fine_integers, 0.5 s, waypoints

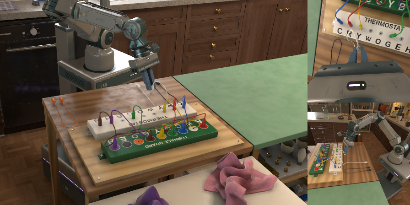R 586 -179 110, 37 5 -93, 1 -100 -6, 11. Base. Camera 1477 -1138 770, -59 65 -49, 72 69 5
58554,-17937,10988,-30303,87,-5769,1080,0,0,0

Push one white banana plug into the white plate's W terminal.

63854,-22494,9484,-29777,-908,-9247,0,3,0,4
